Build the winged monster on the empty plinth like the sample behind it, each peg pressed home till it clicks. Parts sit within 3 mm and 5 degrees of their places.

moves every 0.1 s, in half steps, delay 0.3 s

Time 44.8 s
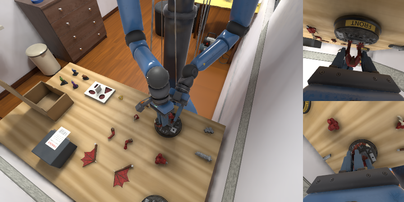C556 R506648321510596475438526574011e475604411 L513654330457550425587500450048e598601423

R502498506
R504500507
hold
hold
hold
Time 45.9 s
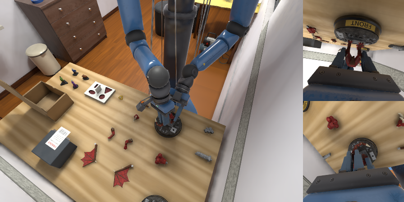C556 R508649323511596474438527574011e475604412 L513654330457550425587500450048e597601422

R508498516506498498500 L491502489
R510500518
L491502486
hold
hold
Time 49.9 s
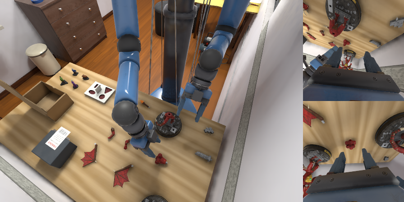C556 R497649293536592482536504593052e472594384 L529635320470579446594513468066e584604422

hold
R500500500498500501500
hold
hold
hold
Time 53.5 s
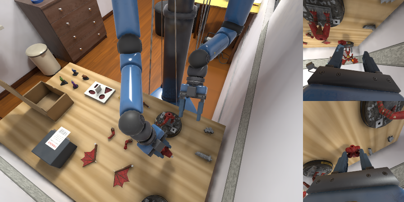C556 R507650293546589492567472569037e474590377 L531633318485559421589472463059e593601425

R533466522532538482500 L501492494464508475500
R535464520532538482500 L499494493472506479500
R535464520533538483500 L500496490480504485500
R531468519531536484500 L499498486489502493500
R528470515527532485500 L500502482
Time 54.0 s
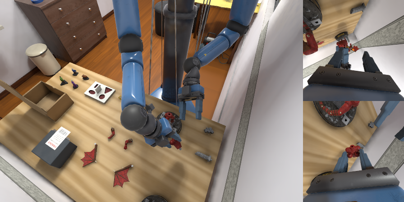C556 R517639299559581499579443525037e475591380 L532631316489527404572436473059e598601423

R523474512521526488500 L500502487
R517480512518522490500
R512486508512516493500 L500498500
R509490505507510496500
hold
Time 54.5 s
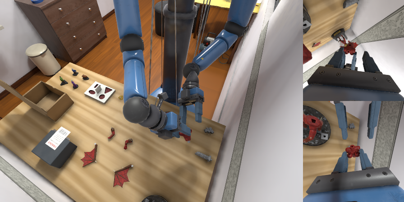C556 R525632303568574499573433488037e475593383 L531631313489521403569431477059e595601423

R501498502502502499500
hold
L500500500
hold
hold
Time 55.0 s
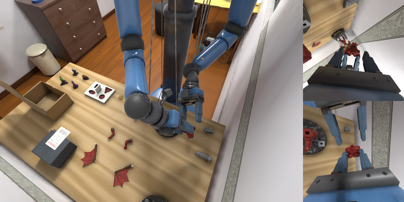C556 R527630305570571498569431477037e475594385 L531631313489521403569431477059e595601423

L499502486
L497506471
L497508468
L497506471
L498504478
L498502488
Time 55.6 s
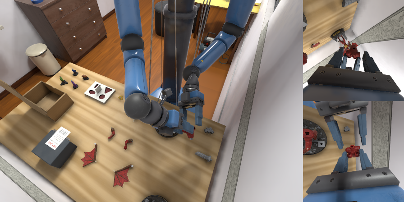C556 R527630305570571498569431477037e475594385 L531632309489521403569431477059e593602422

hold
L500500500
L500500500502500499460
L500500500502500499460
L500498500500500500460
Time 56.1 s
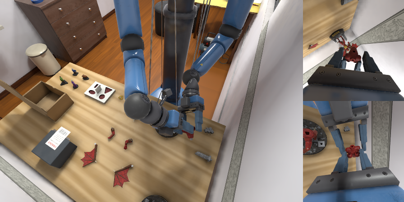C556 R527630305570571498569431477037e475594385 L531633305489521403569431477059e589603420

L500498500500500500460
L501500502500500500490
R500500500 L501500502500500500490
L500500500500500500490
hold
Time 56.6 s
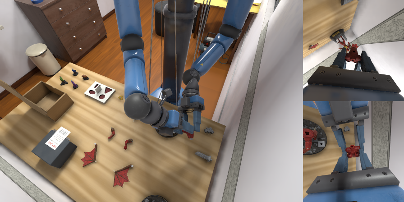C556 R527630305570571498569431477037e475594385 L531633305489522403569431477045e589603420

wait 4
R500498500500500500513
hold
hold
R500500500
hold
hold
R493492501
R478480502
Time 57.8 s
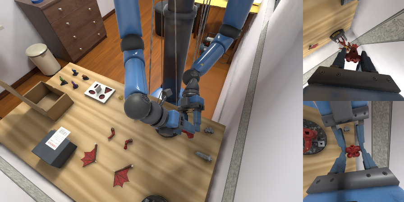C556 R527630304570571498569431477050e475594385 L531633305489522403569431477045e589603420

R457476504495502507500
R437482508490508519500
R421496514485516528500 L498498504504500502500
R404512519479520538500 L493498511512498505500
R397522523478522542500 L488496517524496506500
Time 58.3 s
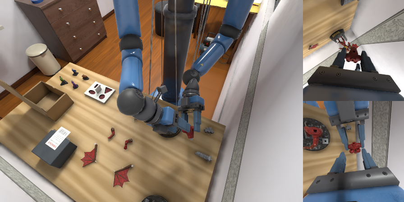C556 R520626305567574495571434478050e474595386 L531633305489522403569431477045e589603420

R394526523476524543500 L485496523532494507500
R399528522478522542500 L480498529540492511500
R406524521478520539500 L475498536547492513500
R419520518481518534500 L472498539551492512500
R433516516485516528500 L472496541553492514500
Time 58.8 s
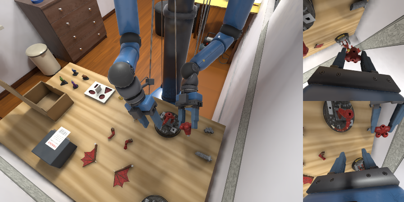C556 R493630310534589468586457472050e471602403 L528633309491540409573441466045e590603419

R449512511489512522500 L470496543553492514500
R465508508493508516500 L470496543553492514500
R480504504495504509500 L473496540551492512500
L475496539549492512500
R498500501 L478500533540492511500
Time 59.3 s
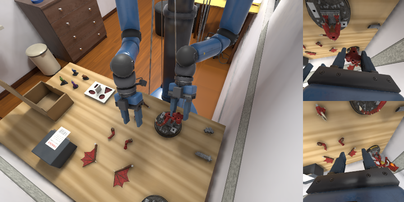C556 R475634315504588453591476465050e470605418 L520632320489577437582471450045e583605412

L482504528532494507500
L487510521521496503500
L493516511
L497516505501498502500
hold
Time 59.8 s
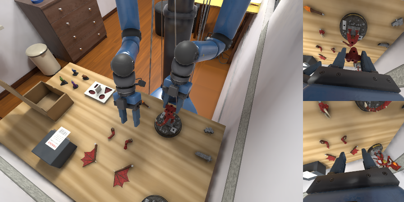C556 R473635315502587451591478464050e470606421 L514632330484594469586498449045e574606404

hold
hold
R500500500
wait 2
L502504499
L502508499
L502508499
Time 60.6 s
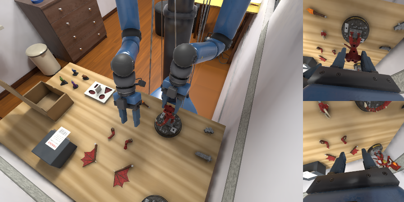C556 R473635315502587451591478464050e470606421 L513635331483594471587500450045e574606403

L500506500
L500506500
L500508500
L500506500
hold
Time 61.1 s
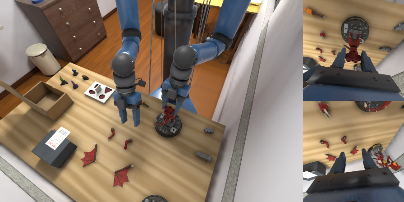C556 R473635315502587451591478464050e470606421 L513637331483594471587500450045e575606404

hold
L500504500
L500508500502500499500
L500510500
L500514500
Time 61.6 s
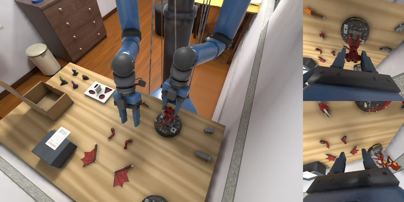C556 R473635315502587451591478464050e470606421 L513638331483594471587500450045e575606404

L500518500
L500522500504500499500
L500524500
hold
hold
